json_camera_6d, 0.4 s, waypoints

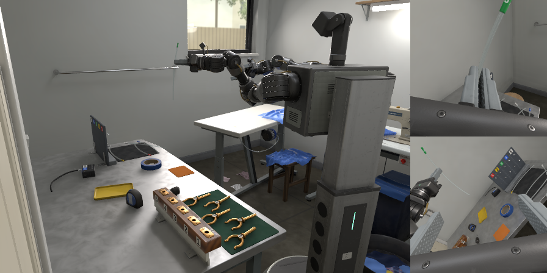R 181 -375 1715, -94 23 -26, -19 31 93, 110. L -143 -376 1462, -96 -9 26, 25 8 96, 4. Base. Camera 641, 0 -95 -30
{"right": {"position": [0.181, -0.375, 1.715], "rotation": [-0.294, -0.924, 0.244, -0.186, 0.306, 0.934], "gripper": 0.110}, "left": {"position": [-0.143, -0.376, 1.462], "rotation": [0.106, -0.993, 0.059, 0.253, 0.084, 0.964], "gripper": 0.004}, "base": [0.000, 0.000, 0.000]}

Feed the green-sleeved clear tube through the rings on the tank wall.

{"right": {"position": [0.183, -0.376, 1.715], "rotation": [-0.293, -0.925, 0.244, -0.186, 0.305, 0.934], "gripper": 0.110}, "left": {"position": [-0.141, -0.377, 1.461], "rotation": [0.107, -0.993, 0.058, 0.252, 0.084, 0.964], "gripper": 0.000}, "base": [0.022, 0.000, 0.023]}
